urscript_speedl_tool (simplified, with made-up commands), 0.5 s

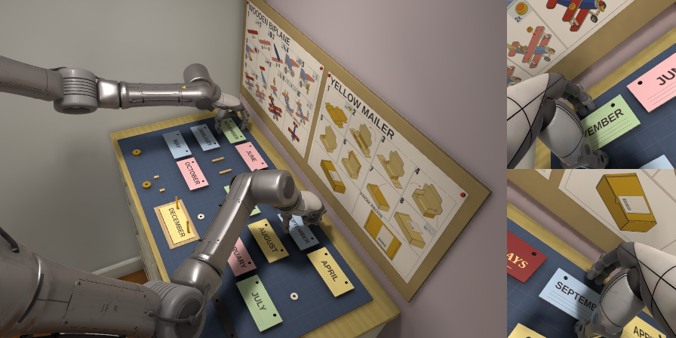R 179 825 637, 0 100 0, 90 0 44, 66, tips 12 10 134, 25 92 136, 7 93 135, -11 43 71. L -19 841 1041, 0 100 -1, -89 0 -45, 66, tips 12 -10 134, 26 -92 135, 7 -92 135, -11 -43 71. Base. Camera 868, 5 70 71, 100 -7 0

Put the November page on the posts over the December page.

right: speedl(in_tool([0.000, 0.000, 0.000, 0.00, 0.00, 0.00]), a=5)
right: rq_move(92)
right: set_thumb([0.000, 0.000, 0.000])
right: set_index([0.000, 0.000, 0.000])
right: set_middle([0.000, 0.000, 0.000])
right: set_ring([0.000, 0.000, 0.000])
left: speedl(in_tool([-0.001, 0.002, 0.003, 0.00, 0.00, 0.00]), a=5)
left: rq_move(92)
left: set_thumb([0.000, 0.000, 0.000])
left: set_index([0.000, 0.000, 0.000])
left: set_middle([0.000, 0.000, 0.000])
left: set_ring([0.000, 0.000, 0.000])
set_base([0.000, 0.000, 0.000])
